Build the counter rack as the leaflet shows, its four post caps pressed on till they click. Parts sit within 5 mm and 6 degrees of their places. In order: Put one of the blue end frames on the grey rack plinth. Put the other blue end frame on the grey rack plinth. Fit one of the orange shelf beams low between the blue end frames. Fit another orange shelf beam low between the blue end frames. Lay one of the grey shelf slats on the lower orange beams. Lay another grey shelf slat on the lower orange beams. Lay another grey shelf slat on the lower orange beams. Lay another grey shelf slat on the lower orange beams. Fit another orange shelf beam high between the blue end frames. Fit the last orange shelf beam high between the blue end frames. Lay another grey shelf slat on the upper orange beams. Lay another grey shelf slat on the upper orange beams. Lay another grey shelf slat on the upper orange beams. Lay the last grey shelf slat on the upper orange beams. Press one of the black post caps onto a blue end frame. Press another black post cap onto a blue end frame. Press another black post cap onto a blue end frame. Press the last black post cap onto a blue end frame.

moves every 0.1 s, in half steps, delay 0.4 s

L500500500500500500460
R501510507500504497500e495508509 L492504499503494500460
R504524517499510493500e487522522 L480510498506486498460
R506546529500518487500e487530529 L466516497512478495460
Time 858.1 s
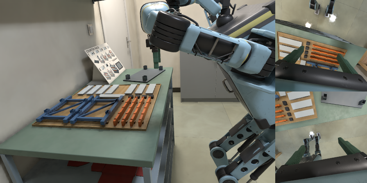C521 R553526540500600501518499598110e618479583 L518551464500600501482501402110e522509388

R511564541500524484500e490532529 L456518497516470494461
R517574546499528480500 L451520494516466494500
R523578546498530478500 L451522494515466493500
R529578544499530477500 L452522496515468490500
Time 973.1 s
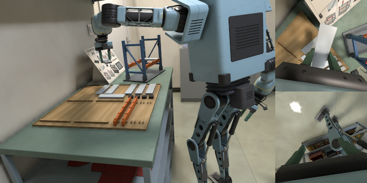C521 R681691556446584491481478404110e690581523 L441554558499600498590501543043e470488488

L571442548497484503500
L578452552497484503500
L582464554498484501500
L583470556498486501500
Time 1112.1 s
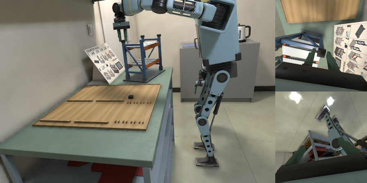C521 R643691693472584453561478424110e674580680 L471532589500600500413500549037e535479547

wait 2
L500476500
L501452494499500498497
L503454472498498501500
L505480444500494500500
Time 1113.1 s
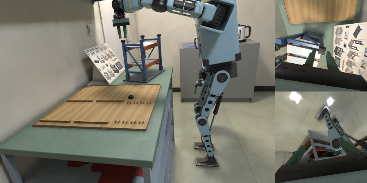C521 R643691693472584453561478424110e674580680 L471525585500600499412500548034e537476543

L508564413500492500500e515522428
L508562413500492500500
L508570413500492500500
L506562414500492500500
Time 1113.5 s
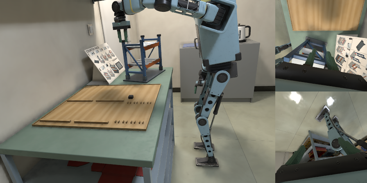C521 R643691693472584453561478424110e674581680 L473533568500600499410501544034e538477529

L506564414500492500500
L508566415500492500500
L509566414500494500500
L509566414500494500500
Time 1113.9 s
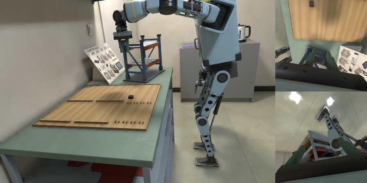C521 R643691693472584453561478424110e674581679 L475549547500600499407500538034e543484511

L506564414500492500500
L506564414500492500500
L508566415500492500500
L508566415500492500500
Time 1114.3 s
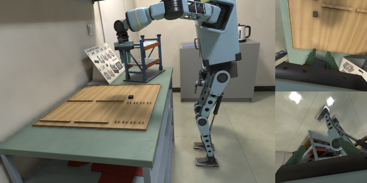C521 R643691693472584453561478424110e674581679 L477562530500600499406500533034e546490503

L508566415500492500500
L507566421500492500500
L505562446
L503556472
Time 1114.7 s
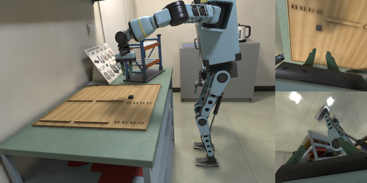C521 R643691693472584453561478424110e674581679 L479576511500600499404501527034e550497497

L499534490498500501500
hold
hold
hold
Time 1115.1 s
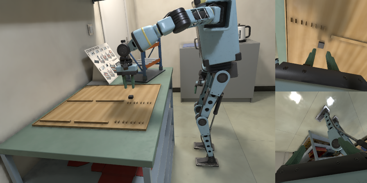C521 R643691693472584453561478424110e674581679 L480590495501600500403501522034e551506495

L503510503501498502500
L501522504
L501532504
L500534503
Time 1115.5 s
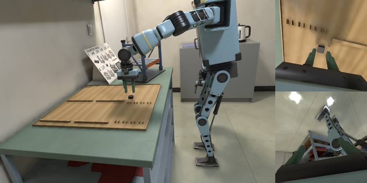C521 R643691693472584453561478424110e674581679 L480594494500600499403501522034e550508496

L500528500
L499520498
L500512500
hold
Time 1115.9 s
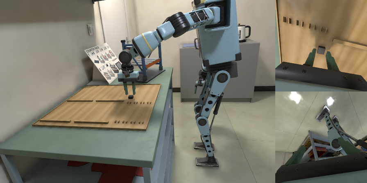C521 R643691693472584453561478424110e674581679 L481599495500600500402500522034e549511498

hold
L500500500500500500466
hold
hold
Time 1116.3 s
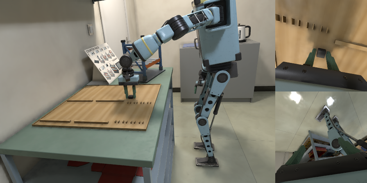C521 R643691693472584453561478424110e674581679 L481603494500600500402500522034e549513499

hold
hold
hold
L501474502
L502446506
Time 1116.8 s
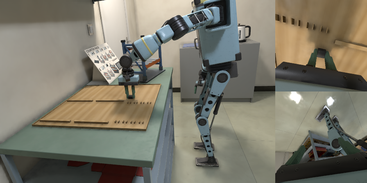C521 R643691693472584453561478424110e674581679 L481603494500600500402500522024e549513499

L509430526500504500500
L518428550500506500500
L521422566500508500500
L523422572500508497500
L523422574500508497500
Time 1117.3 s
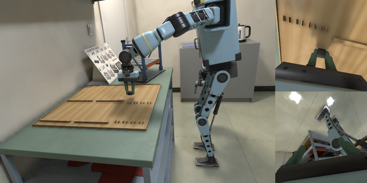C521 R643691693472584453561478424110e674581679 L481594497499600500403499523024e551507495

L525422573500508497500
L523422574502510499500
L523424574500510500500
L523424574500508500500e496462511
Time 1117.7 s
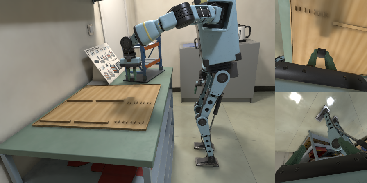C521 R643691693472584453561478424110e674581679 L486577512499600499404499528024e555498491

L523422574502508499500
L523422574500508497500
L524424576500510497500
L523422574500510500500
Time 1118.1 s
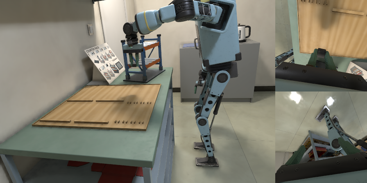C521 R643691693472584453561478424110e674581679 L491560529499600500406499535024e556490491

L523422574500508500500
L524424576502508499500
L523426577502508499500e486454543
L524428579500508500500
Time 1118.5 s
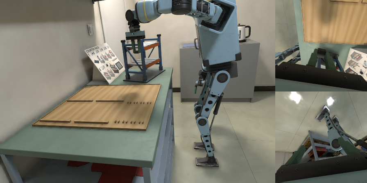C521 R643691693472584453561478424110e674581679 L496543545499600500409500541024e554483496

L524438576500508500500
L516484554499506498500
L507524528502504499500
L502530509502502499500
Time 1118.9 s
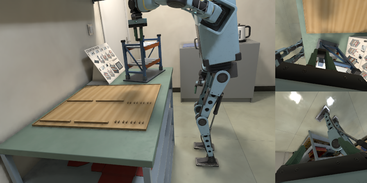C521 R643691693472584453561478424110e674581679 L500528560500600500411500546024e552476502

hold
hold
L501500502
hold
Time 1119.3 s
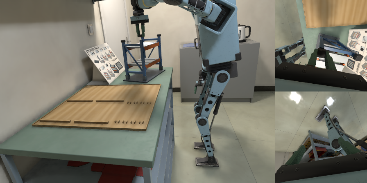C521 R643691693472584453561478424110e674581680 L503526570500600500413500550024e549472509

hold
L498508501
L498516501498502501500
L498522501
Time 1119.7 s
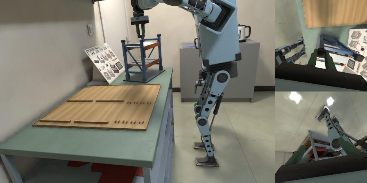C521 R643691693472584453561478424110e674581680 L503527570500600500413500550024e549473509

L500520500
hold
L500502500
hold
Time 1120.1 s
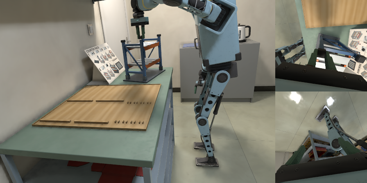C521 R643691693472584453561478424110e674581680 L503529570500600500414500550024e548473509

hold
L500508500
L500514500
L500518500
L500518500
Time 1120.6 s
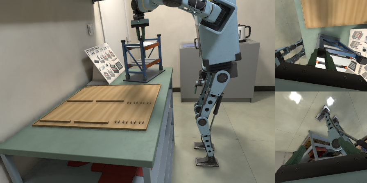C521 R643691693472584453561478424110e674581680 L503531570500600500414500550024e548474509

L500520500
L499518498
L499512498
L499504498
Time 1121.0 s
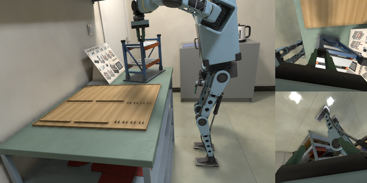C521 R643691693472584453561478424110e674581680 L503533570499600500414499550024e548475509

L499500498
L500496500
L500494500
hold
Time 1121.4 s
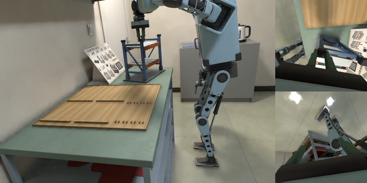C521 R643692693473584453561478424110e674581680 L503533570499600500414500550024e548475509

hold
hold
L500498500500500500513
L501500502
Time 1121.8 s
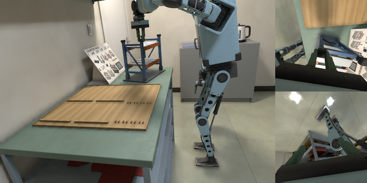C521 R643691693472584453561478424110e674581680 L503533570500600500414500550024e548475508

hold
L500504500
hold
hold
hold
